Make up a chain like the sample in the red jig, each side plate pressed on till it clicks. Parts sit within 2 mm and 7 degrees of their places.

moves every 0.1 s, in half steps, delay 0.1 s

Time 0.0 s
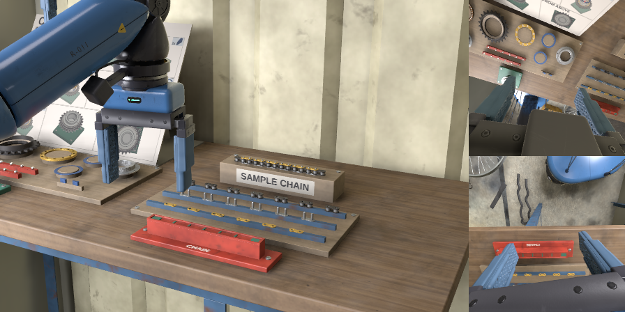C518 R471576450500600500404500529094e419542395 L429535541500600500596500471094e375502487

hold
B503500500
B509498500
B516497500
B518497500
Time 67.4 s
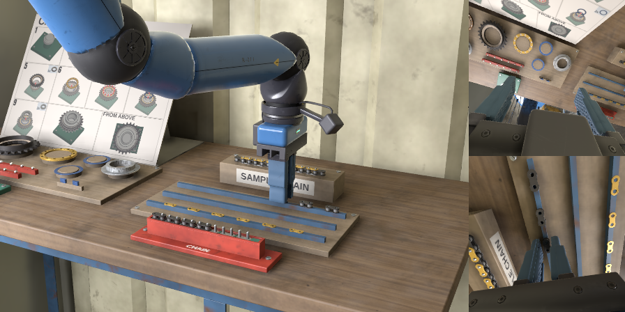C518 R518601498500600500456500410016e462528443 L432535548500600500596500471094e379502493

hold
R500498500500500500491
R500500500
hold
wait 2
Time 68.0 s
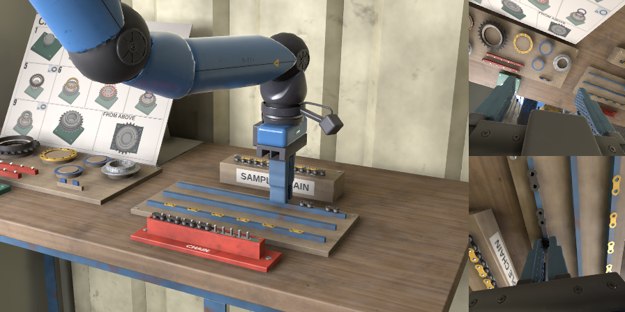C518 R518601499500600500456500410010e463528443 L432535548500600500596500471094e379502493

hold
R499498498500500500496
hold
R500500500
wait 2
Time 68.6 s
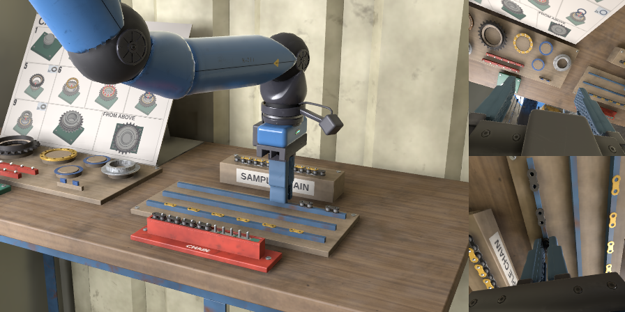C518 R518601499500600500456500410010e463528443 L432535547500600500596500471094e379502493

R500486500
R496472495
R481472469
R464478442
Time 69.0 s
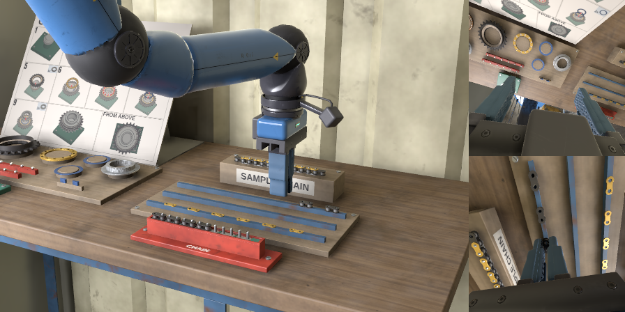C518 R518597498500600500456500410010e462529442 L432535548500600500596500471094e379502493

R452484420
R445486411
R441490406500502500500
R444496407
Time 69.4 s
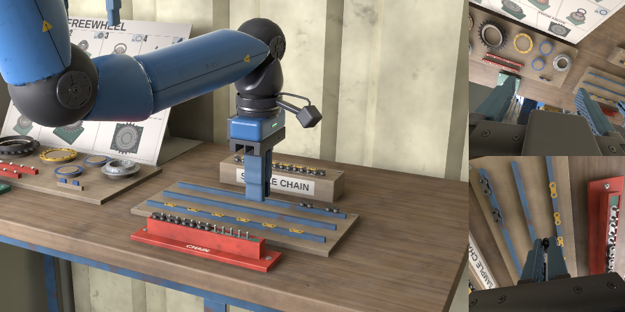C518 R507593480501600501456501410010e450537428 L432535547500600500596500471094e379502493

R447502414
R453504425
R467506449
R483506472
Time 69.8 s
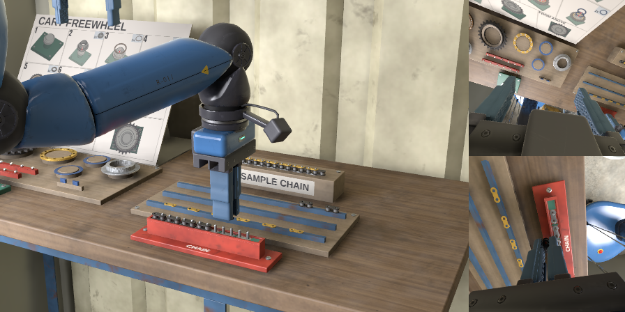C518 R495593463501600501455501411010e435542413 L432535547500600500596500471094e379502493

R493502488
R499500498
hold
hold
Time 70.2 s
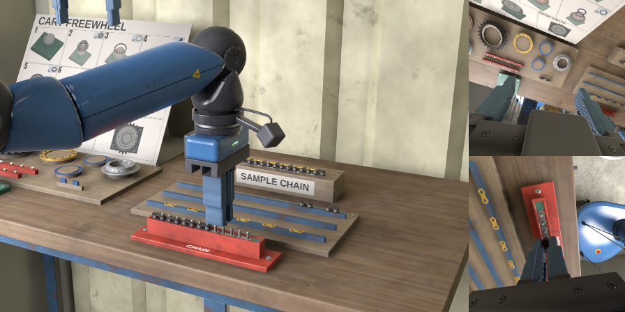C518 R494594461501600500455500411010e432542411 L432535548500600500596500471094e379502493

R499500498
R499504498
R500506500
R500508500
